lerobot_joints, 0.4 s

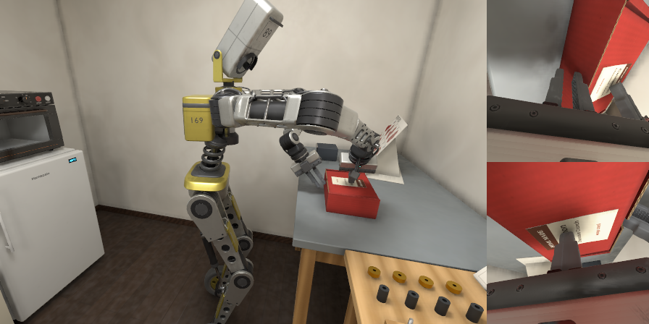R joints 97 45 -115 93 115 -43 139, 505 -130 88, 15 52 -84, -97 25 -2, 0. L joints 94 -2 -119 108 -137 71 24, 408 -83 50, 62 -16 -77, 74 -19 64, 15. Torso joints 435. Base. Camera 120 -931 418, -2 95 -32, 100 3 2
{"right_j1.pos": 97.3, "right_j2.pos": 45.2, "right_j3.pos": -114.7, "right_j4.pos": 93.5, "right_j5.pos": 115.4, "right_j6.pos": -42.7, "right_j7.pos": 138.5, "right_grip.pos": 0, "left_j1.pos": 94.4, "left_j2.pos": -2.3, "left_j3.pos": -119.1, "left_j4.pos": 107.6, "left_j5.pos": -137.3, "left_j6.pos": 71.4, "left_j7.pos": 23.8, "left_grip.pos": 13, "t1.pos": 435.0, "forward.pos": 0.0, "left.pos": 0.0, "turn_left.pos": 0.0}

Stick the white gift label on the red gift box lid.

{"right_j1.pos": 100.8, "right_j2.pos": 47.9, "right_j3.pos": -120.0, "right_j4.pos": 105.5, "right_j5.pos": 108.7, "right_j6.pos": -37.8, "right_j7.pos": 148.5, "right_grip.pos": 0, "left_j1.pos": 94.4, "left_j2.pos": -2.2, "left_j3.pos": -119.1, "left_j4.pos": 107.1, "left_j5.pos": -137.1, "left_j6.pos": 71.0, "left_j7.pos": 23.3, "left_grip.pos": 14, "t1.pos": 434.7, "forward.pos": 0.0, "left.pos": 0.0, "turn_left.pos": 0.0}
